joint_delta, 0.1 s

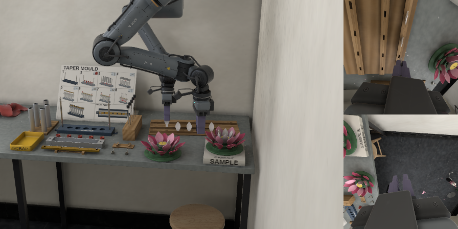R joints -49 -4 -5 129 35 -78 -34, 142 -250 242, 0 0 -100, 0 -100 0, 15. L joints -33 47 -31 94 -27 -28 61, 76 293 80, -3 -23 -97, -14 -96 23, 4. Torso joints 748. Base. Camera -158 -1797 898, 11 93 -36, 99 -12 1

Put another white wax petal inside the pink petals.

R500499501500499500499500 L467543509601494453529496 B500500500
